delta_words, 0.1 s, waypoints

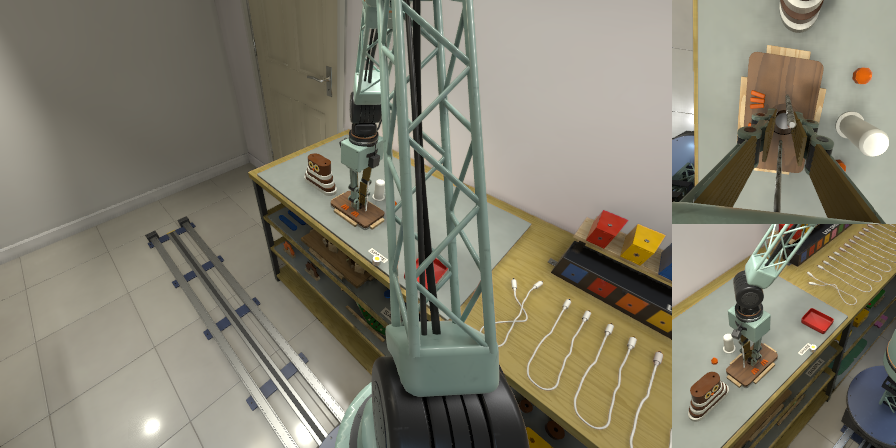R 83 669 836, 0 100 0, 73 0 68, 25. Camera 727, 0 68 73, 100 0 0

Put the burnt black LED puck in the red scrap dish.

R up 14 ccw 1 close 8
